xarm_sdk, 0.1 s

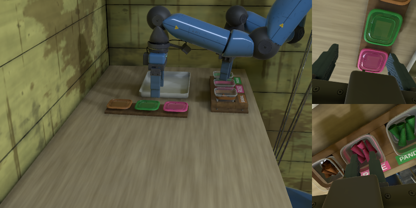R 351 -19 75, 12 -4 -99, -32 -95 0, 21. L 579 201 98, 3 0 -100, -1 -100 0, 94. Base. Camera 444 1363 520, 11 -92 -38, -99 -12 -1
right.set_servo_cartesian([351.0, -18.9, 75.0, 179.9, -7.1, -18.6])
right.set_gripper_position(189)
left.set_servo_cartesian([578.6, 201.2, 98.1, 179.9, -1.6, -0.6])
left.set_gripper_position(849)
base.move(0.0, 0.0, 0.0)

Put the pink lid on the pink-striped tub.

right.set_servo_cartesian([350.6, -57.3, 98.7, 180.0, -7.6, -16.6])
right.set_gripper_position(551)
left.set_servo_cartesian([540.3, 177.4, 81.7, 180.0, -5.2, -1.6])
base.move(0.1, -0.1, 0.0)
